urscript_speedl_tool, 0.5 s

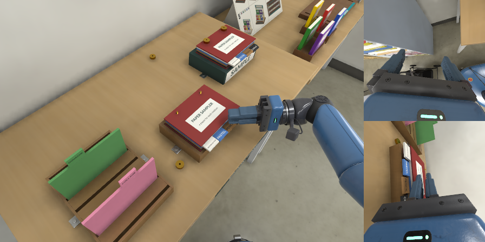R 148 505 389, -99 15 1, -15 -99 9, 12. L -178 370 -220, -64 76 10, 69 51 51, 94. Base. Camera 611, 1 81 59, 100 -2 0

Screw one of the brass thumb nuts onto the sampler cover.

speedl(in_tool([0.003, 0.097, 0.117, 0.91, 0.15, -0.93]), a=5) # right
rq_move(130) # right
speedl(in_tool([0.000, 0.000, 0.000, 0.00, 0.00, 0.00]), a=5) # left
rq_move(0) # left
set_base([0.000, 0.000, 0.000])
